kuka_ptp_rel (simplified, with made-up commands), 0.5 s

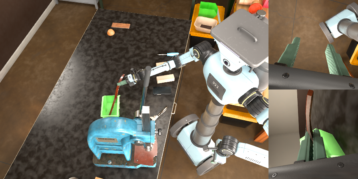R joints -2 32 7 92 -2 -22 -68, 531 -507 108, 93 -28 -24, -29 -15 -94, 3. L joints 127 74 -119 130 -79 83 -172, 335 303 287, 7 -8 -99, -71 -70 1, 51. Torso joints 518. Camera 797 441 1537, -20 -50 -84, -87 48 -8

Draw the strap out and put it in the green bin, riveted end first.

R: PTP_REL {A1 2.19, A2 5.75, A3 -5.69, A4 -4.76, A5 8.42, A6 1.50, A7 1.23}
R: GRIP(0.0)
L: PTP_REL {A1 0.01, A2 0.08, A3 0.00, A4 0.00, A5 -0.01, A6 0.02, A7 -0.06}
